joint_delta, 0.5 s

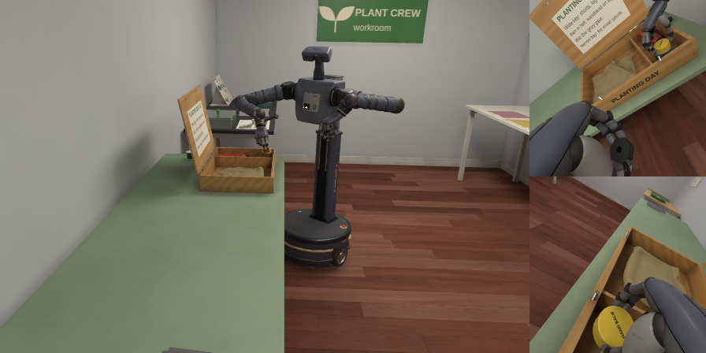R joints 73 42 -87 111 59 -47 42, 501 -34 909, -9 19 -98, 79 61 5, 50, tips 15 15 124, 24 79 125, 6 80 125, -10 43 56, -22 42 51. L joints 80 89 -72 116 106 -62 -20, 441 351 1042, 0 0 -100, -71 70 0, 26, tips 15 -26 124, 23 -66 125, 6 -66 125, -10 -43 56, -22 -42 51. Torso joints 691. Base. Camera 2333 1562 1588, -71 -62 -33, -66 75 2

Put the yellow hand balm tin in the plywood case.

R486490497486487512500485t501518497i499492499m500491498r500499500l500500500 L500500500500500500500485t501479494i500508498m500512495r500500500l501501501 B500500500
